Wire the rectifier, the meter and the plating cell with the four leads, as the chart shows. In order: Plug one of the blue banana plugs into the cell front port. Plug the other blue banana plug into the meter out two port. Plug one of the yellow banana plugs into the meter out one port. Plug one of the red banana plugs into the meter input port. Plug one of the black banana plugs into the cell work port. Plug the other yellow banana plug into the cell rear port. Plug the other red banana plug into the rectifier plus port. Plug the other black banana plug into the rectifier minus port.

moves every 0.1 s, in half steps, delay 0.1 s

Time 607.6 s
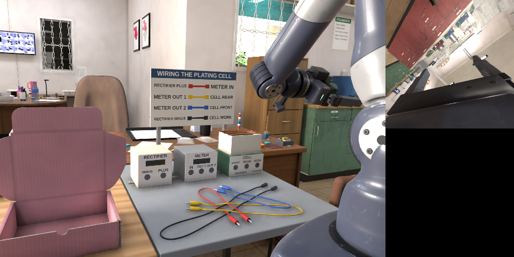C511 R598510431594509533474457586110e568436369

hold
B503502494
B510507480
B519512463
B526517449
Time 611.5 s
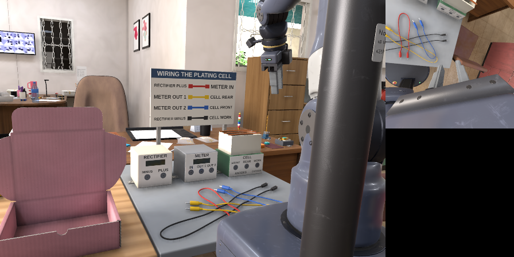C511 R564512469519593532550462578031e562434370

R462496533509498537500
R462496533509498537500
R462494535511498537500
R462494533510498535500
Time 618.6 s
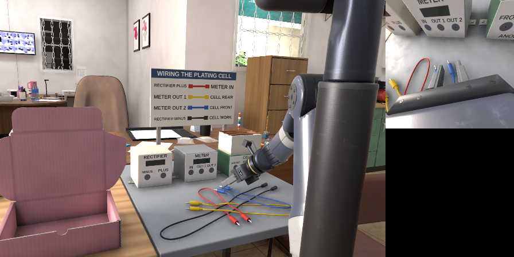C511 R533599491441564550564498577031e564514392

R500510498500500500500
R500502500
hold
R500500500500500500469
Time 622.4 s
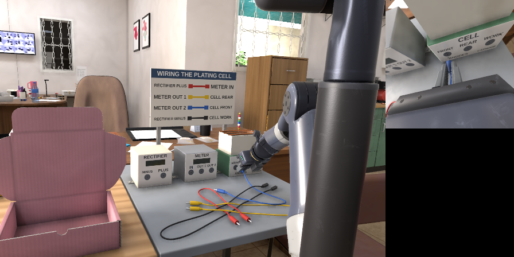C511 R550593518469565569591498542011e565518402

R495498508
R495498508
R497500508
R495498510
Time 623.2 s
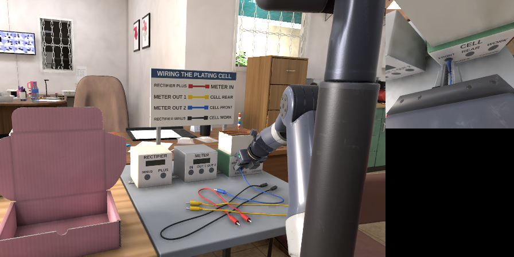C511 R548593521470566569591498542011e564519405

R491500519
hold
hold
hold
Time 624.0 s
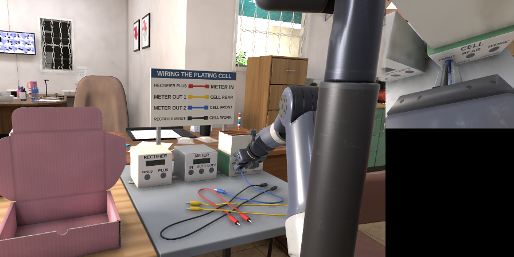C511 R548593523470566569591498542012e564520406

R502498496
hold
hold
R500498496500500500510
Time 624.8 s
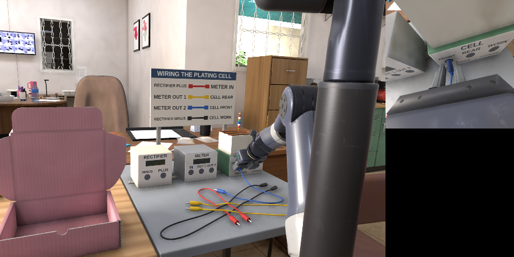C511 R548593522470565569591498542022e564520405

hold
R502492496500500500510
R503482492
R505470480500498500500
R502464468500494500500
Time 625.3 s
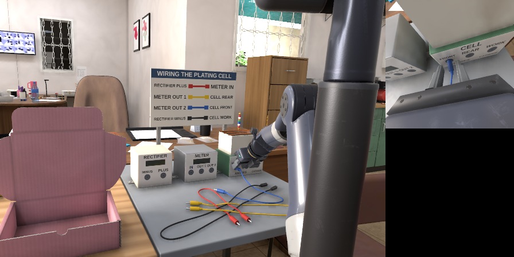C511 R548590521469565569591498542032e564519404

R488464449500484502500
R473474430500474502500
R456490413498468502500
R443506404498464502500
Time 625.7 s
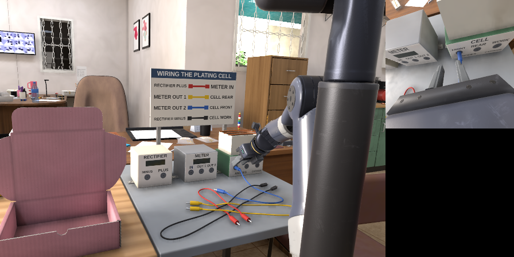C511 R545584508459565564584498555032e565514395

R439516404500462502500
R442520410500464502500
R453518427498470502500
R464514444498476502500
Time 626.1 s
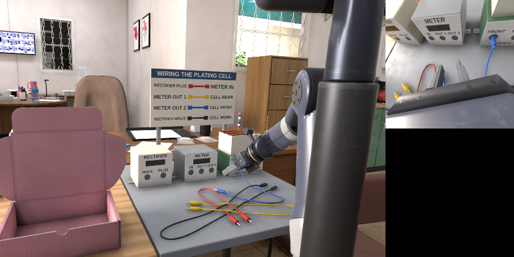C511 R532588489444565551567499574032e564511385

R480508467498484500500
R491504485498492500500
R498502494500496500500
hold
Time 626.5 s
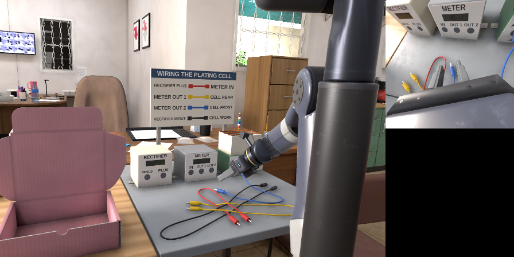C511 R528589482439565545559500581032e563510382

hold
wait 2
R500514498
R498530498
R498540498
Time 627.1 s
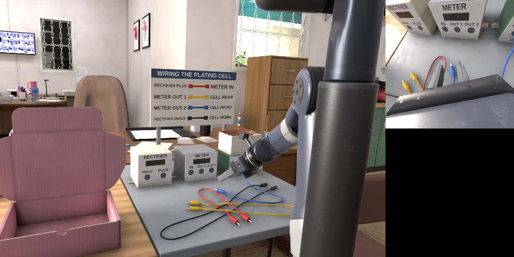C511 R528590482439565545559499581032e563511383

R500542500502500498500
R500536498
R500524498500500500500
R500514498
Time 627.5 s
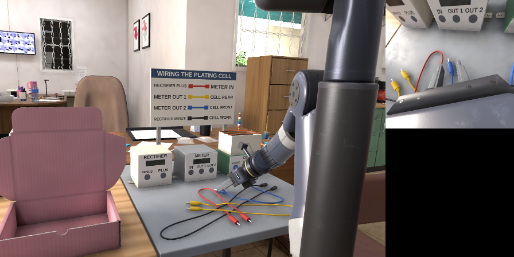C511 R528599482439565545559498581032e563512387

R502508500
hold
hold
R500498500500500500469
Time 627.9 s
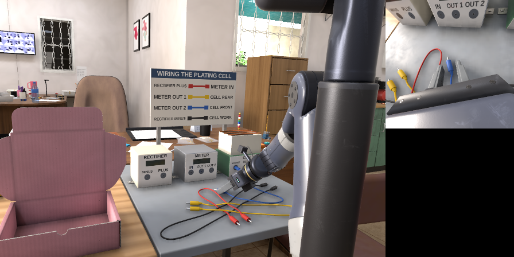C511 R528601482439565545559499581032e563512389

hold
hold
hold
hold
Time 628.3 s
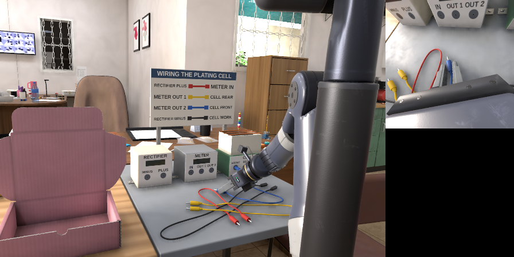C511 R528601482439565545559499581013e563512389

hold
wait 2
R500490498
R500476500
R500458504500504500500
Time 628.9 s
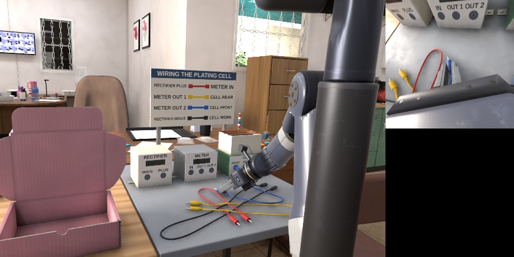C511 R528601482439565545559499581012e563512388

R501448508500508500500
R499448516500516500500
R498460526500524500500
R497476538500528500500
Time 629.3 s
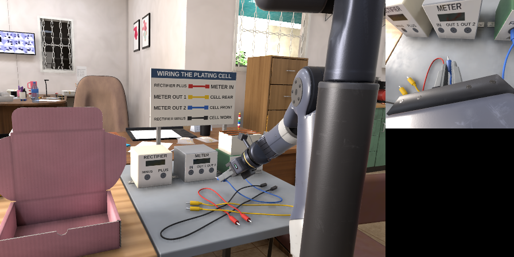C511 R528590485443565550566499575012e563510383

R497496544500530500500
R497508546502532500500
R499516544502532500500
R499516540500530502500
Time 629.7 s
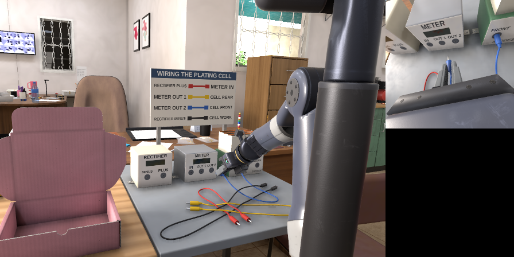C511 R527589494456565562581499559012e561511384

R497516538500526502500
R494512530500520500500
R494508524500512500500
R493502519502506500500
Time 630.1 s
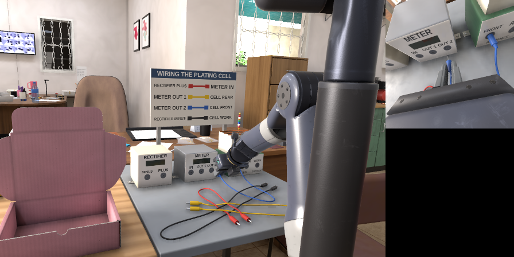C511 R526592501466565568590500544012e558513390

R495500514
R497498510
R498498506
R498500504
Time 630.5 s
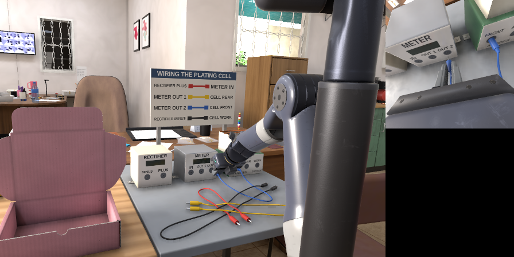C511 R525593505468565569591500542012e557514392

hold
hold
hold
R498498506498500498500
R497498512
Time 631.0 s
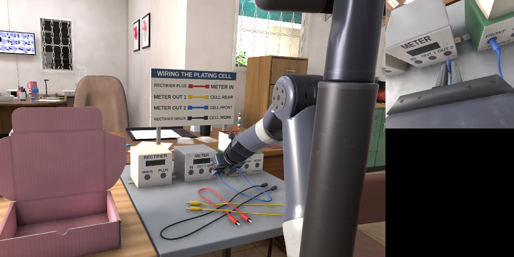C511 R524593506468565569591500542012e557514393

R497498512
R497498508
R497498508
R497500508
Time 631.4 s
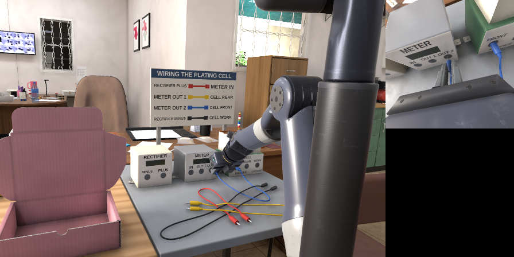C511 R524593508468566569591500542012e556515395

R495500512
R493500515
R493500515
R491500519
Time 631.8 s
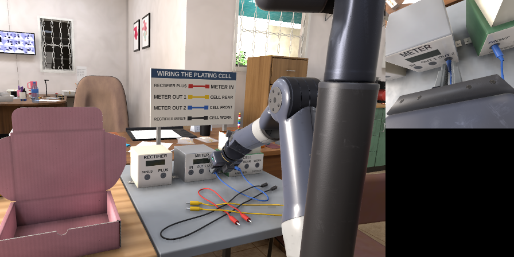C511 R523592510469566568591500542012e556515396

R491500521
R491500519
hold
hold
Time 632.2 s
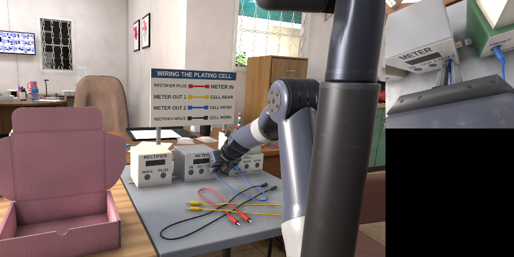C511 R522593511469567568591500542012e555516398

R497498510
R500498502
R502498498
R502498496
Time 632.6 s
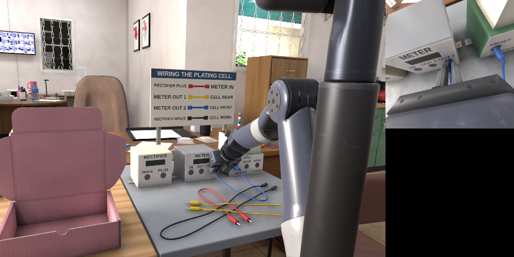C511 R522593511469566568591500542012e555516397

hold
hold
R502498496500500500510
hold
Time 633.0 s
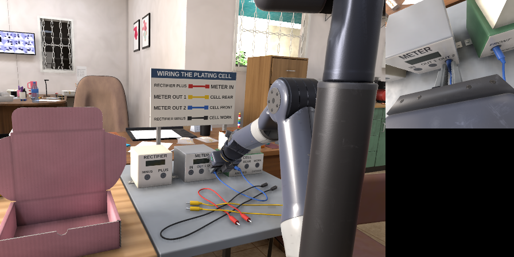C511 R522593511469566569591500542012e555516397

hold
hold
hold
hold
R502490496500500500510
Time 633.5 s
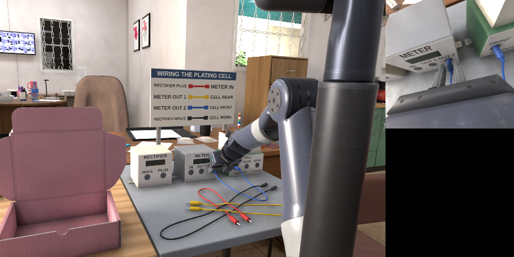C511 R523593510469566569591500542022e556516397

R503482492
R507470483500498500500
R506464474500494500500
R501464462500486500500
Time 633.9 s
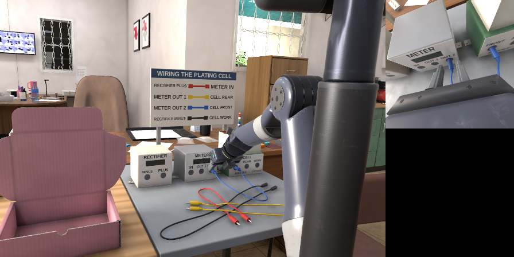C511 R523588508468566568590500543032e556514394

R493472452498476500500
R484482445498468500500
R478494439500466500500
R475502436500464502500
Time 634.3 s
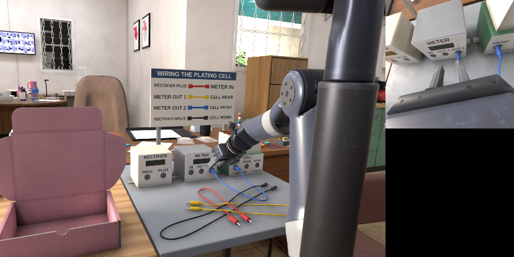C511 R521583497456566561580499559032e559511386

R473502434498464502500
R473502434498464500500
R473504434500464500500
R473504434500466500500
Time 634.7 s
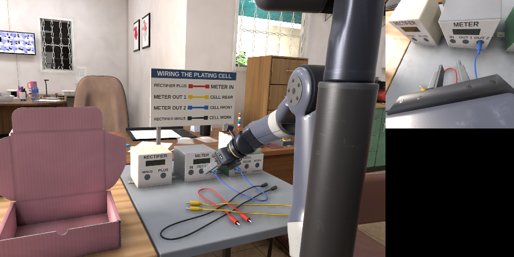C511 R516584485443566549564500576032e560510380

R473504434498464500500
R473506432498464500500
R475510434498464502500
R476514438498464502500
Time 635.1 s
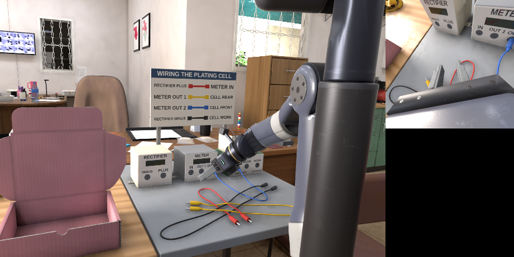C511 R510585468431566529539500592032e560509377

R478516447500468500500
R483514457500472500500
R488510469498478500500
R495506482498486500500
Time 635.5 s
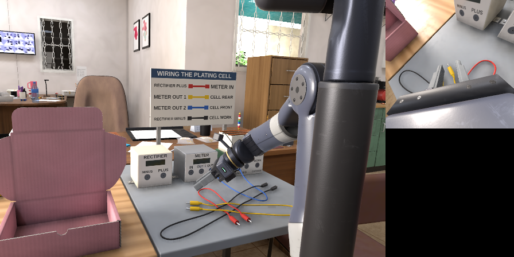C511 R505588457426566513517500598032e560509377

R497504490500492500500
hold
hold
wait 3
R502514500
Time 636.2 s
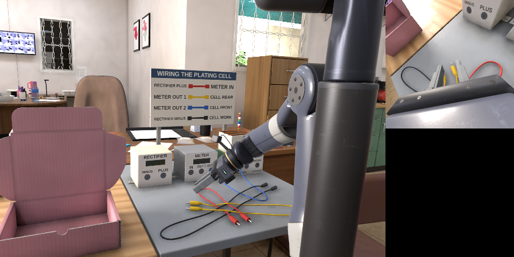C511 R505589456426566509512500599032e560509378

R502530502
R502540502
R504540502
R502534500
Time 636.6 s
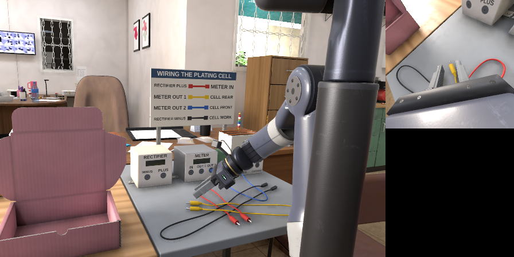C511 R505595456426566509512500599032e559510381

R502526500
R500514498
R500506500
hold
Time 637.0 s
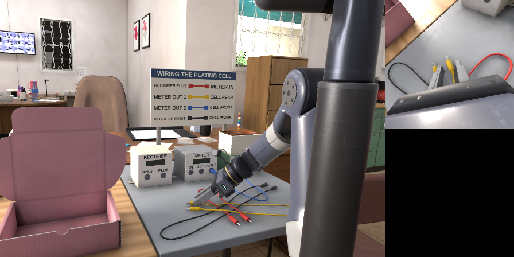C511 R505601456426566509512500599032e559511385

hold
R502498500502500500468
hold
hold
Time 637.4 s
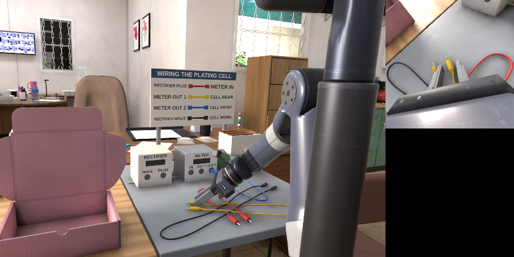C511 R505601456426566510512500599028e559511385

hold
hold
hold
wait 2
R500490500
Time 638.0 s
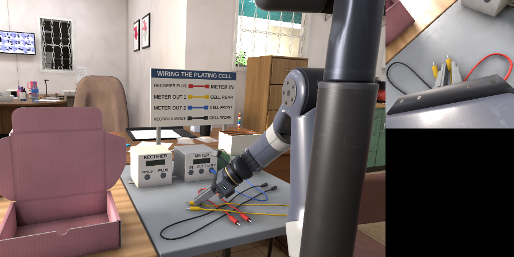C511 R505601456426566510512499599012e559511385

R500476500
R502458502500504500500
R503448508500508500500
R505448520500518500500
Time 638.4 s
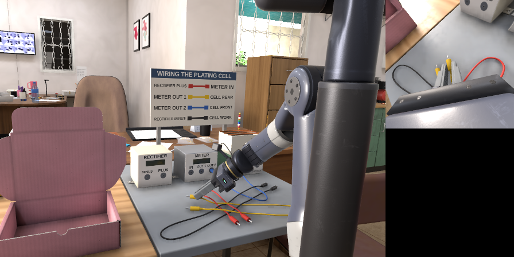C511 R505595457426566511515499599012e559510381

R508456532500528500500
R513474543500534500500
R516490551500536500500
R516498555500538500500
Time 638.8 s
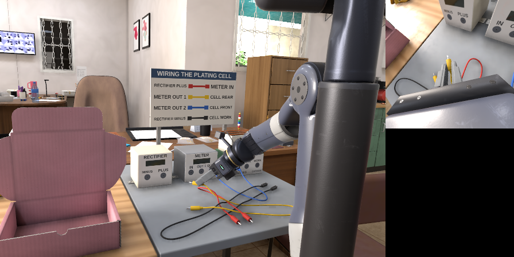C511 R507587464430566526535500594012e560509376

R518502555502538500500
R518502557502538500500
R518502555500536500500
R518504555500538498500
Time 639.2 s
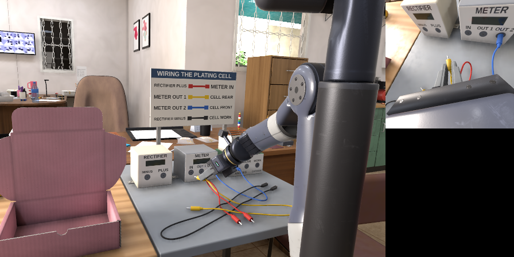C511 R511587477440566545560500580012e560509377

R518506555500536498500
R518508553502536500500
R518514553502538500500
R513516545500534500500
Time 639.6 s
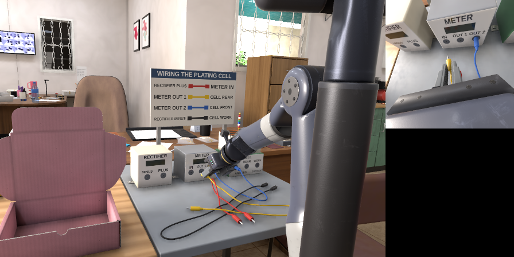C511 R515589489455566560580500561012e558510381

R509516541500530500500
R504510534502522500500
R500506528502514500500
R497502520500508500500
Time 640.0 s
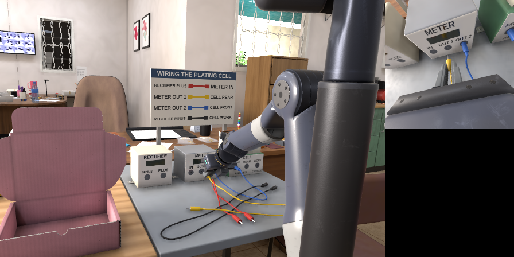C511 R516592498467566568590500544012e555512387

R495500514
R497498510
R498500506
R498500502
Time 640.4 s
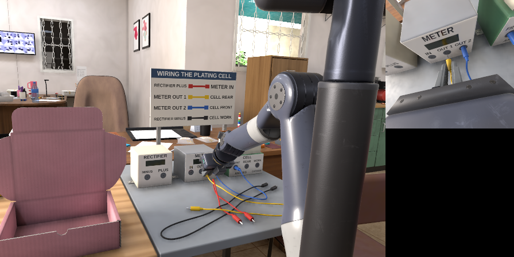C511 R515592501469566568591500542012e554513390

hold
R500498500
hold
hold
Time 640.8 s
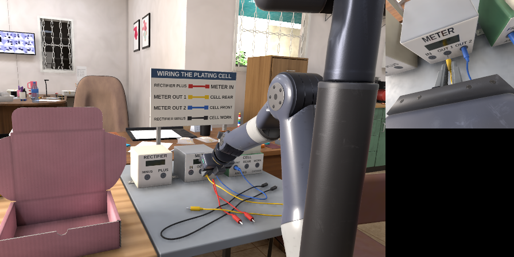C511 R515593501469566568591500542012e554513390

R500498506500500498500
R499496512
R497498512
R497498510
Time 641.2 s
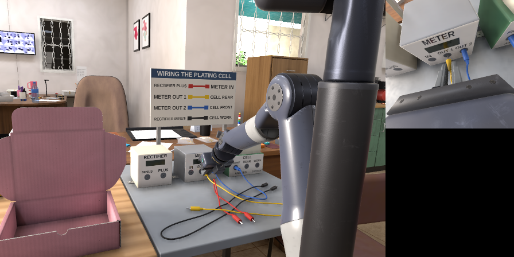C511 R514592503469567568591499542012e553514391

R497498508
R495498510
R495498514
R493498515
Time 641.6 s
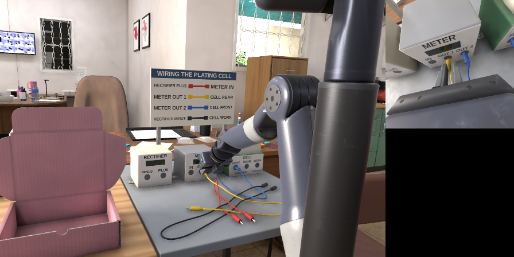C511 R513592504470567568591499542012e553514393

R493498517
R491500521
R491500521
R491498521
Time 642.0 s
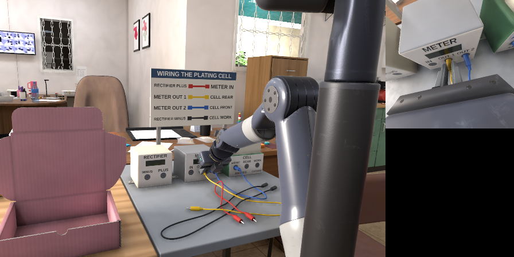C511 R513592506470568567591499542012e552515395

hold
hold
hold
R497498510
R500498504
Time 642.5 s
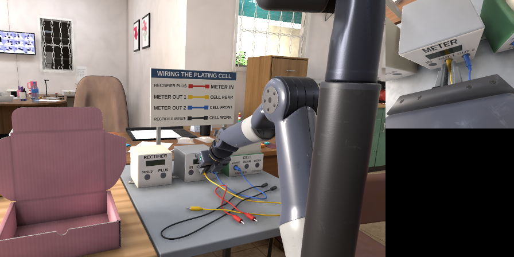C511 R512592506470569566591499542012e552515395

R502498500504500502500
R504498498
R502498496
hold
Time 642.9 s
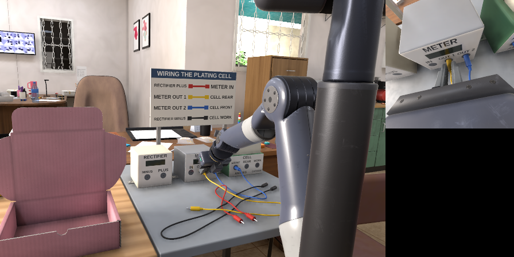C511 R513592506469567567591499542012e552515395

hold
R502498498500500500510
hold
hold
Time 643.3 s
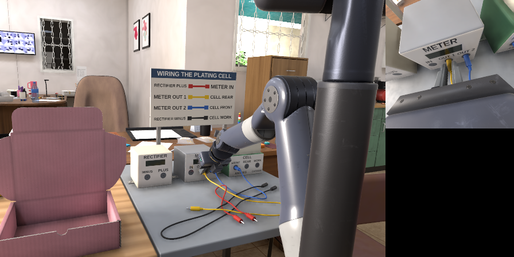C511 R513592506469567568591499542013e552515394

hold
R502498498
hold
hold
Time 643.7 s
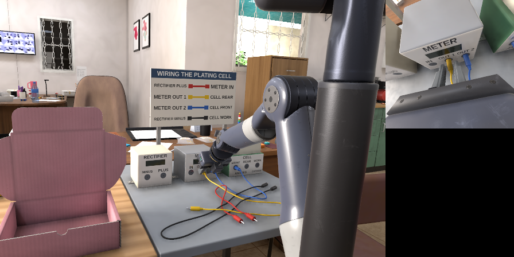C511 R513592506469567568591499542022e553515394

hold
R502492496
R505484492
R509470483500502500500
R510462477500506500500
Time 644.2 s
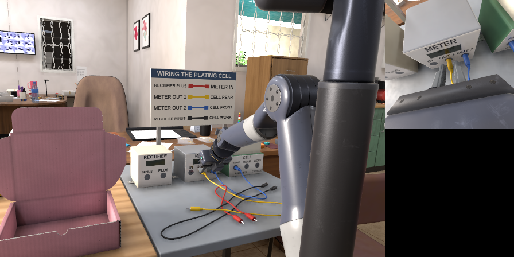C511 R514590504469567568591499542022e553514393

R512464473498516500500
R516470471496526498500
R516480473496534498500
R516492473498538498500
